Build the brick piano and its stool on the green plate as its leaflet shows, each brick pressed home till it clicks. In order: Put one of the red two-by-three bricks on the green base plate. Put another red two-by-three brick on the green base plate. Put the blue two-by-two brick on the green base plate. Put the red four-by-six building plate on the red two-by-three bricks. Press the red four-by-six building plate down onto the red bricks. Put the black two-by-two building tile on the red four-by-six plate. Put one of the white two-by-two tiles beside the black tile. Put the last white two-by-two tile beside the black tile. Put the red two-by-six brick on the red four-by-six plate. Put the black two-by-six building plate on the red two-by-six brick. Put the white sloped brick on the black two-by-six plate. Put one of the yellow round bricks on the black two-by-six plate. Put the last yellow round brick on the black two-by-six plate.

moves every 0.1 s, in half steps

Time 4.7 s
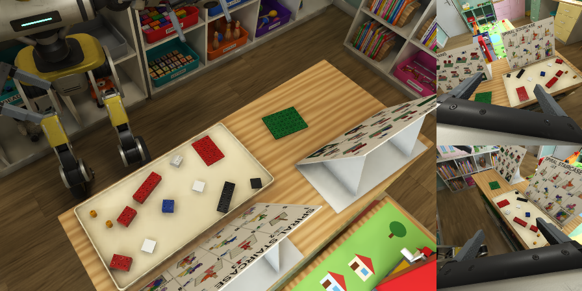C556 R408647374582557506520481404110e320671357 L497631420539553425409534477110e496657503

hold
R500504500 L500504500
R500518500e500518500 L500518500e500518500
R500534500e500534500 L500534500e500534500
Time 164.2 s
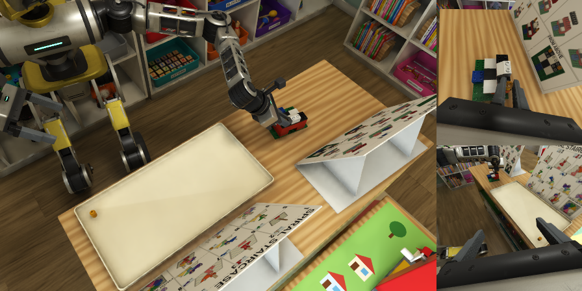C556 R408667374582557506520481404110e320691357 L561706411570570513519500402014e504668474

L502508499
L500510500501500502500
L500514500
L500516500
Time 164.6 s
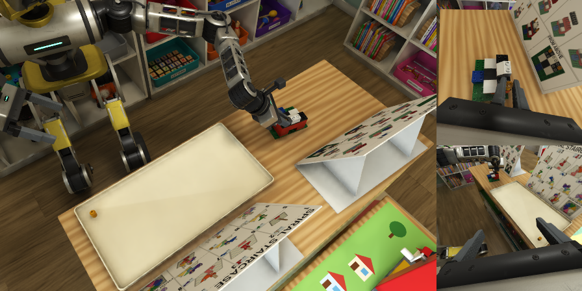C556 R408667374582557506520481404110e320691357 L561706411570570514519500402014e504668473

hold
hold
L502512499
L502510499
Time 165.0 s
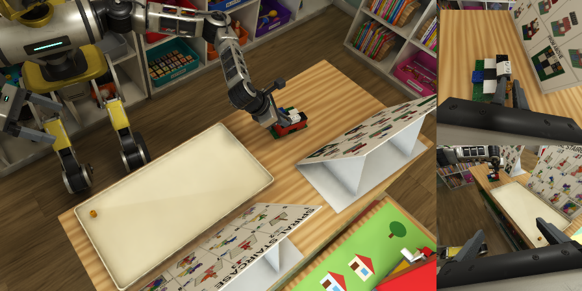C556 R408667374582557506520481404110e320691357 L561706411570570514519500402014e504669473

hold
L500508500
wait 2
L500502500
L500496500
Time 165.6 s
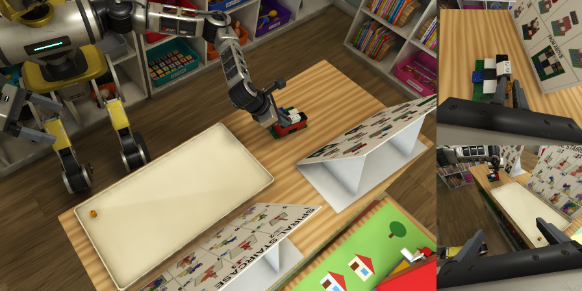C556 R408667374582557506520481404110e320691357 L561706411570570514519500402014e504668473

hold
L501500502
L501504502499500498500
hold
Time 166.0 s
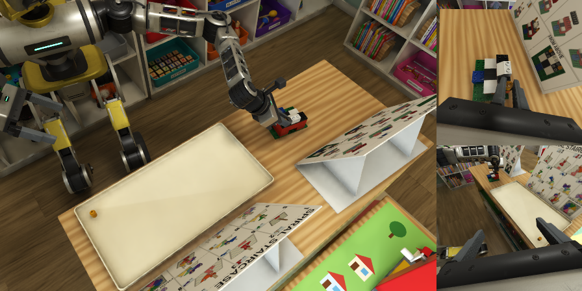C556 R408667374582557506520481404110e320691357 L561706411570570513519500402014e504668474

hold
L499502498
L501502497
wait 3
L502502499
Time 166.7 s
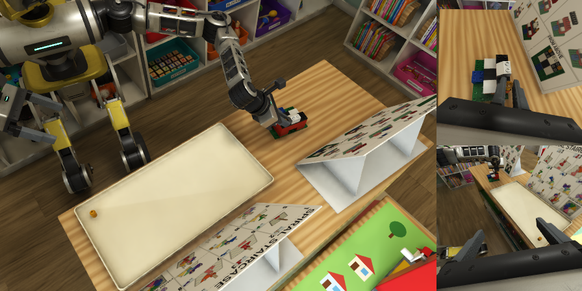C556 R408667374582557506520481404110e320691357 L561706411570570513519500402014e504668473

L502502504
L499502503
L496502502
L497506499
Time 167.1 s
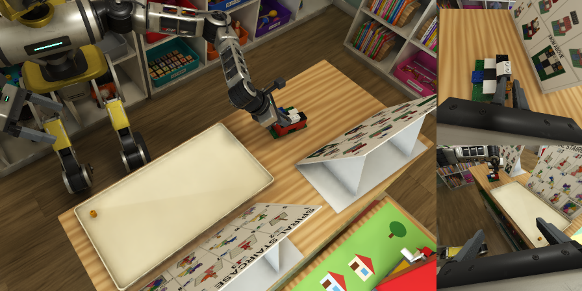C556 R408667374582557506520481404110e320691357 L560706411570570513519500402014e504668474

L502508499501500502500
L502510499
L502510499499500503500
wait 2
L502504499500500500500
L502500499
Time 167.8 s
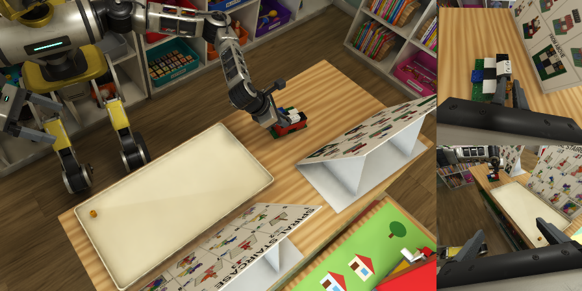C556 R408667374582557506520481404110e320691357 L561707411570571514519500402014e504669474

hold
hold
hold
L500500500500500500510
hold
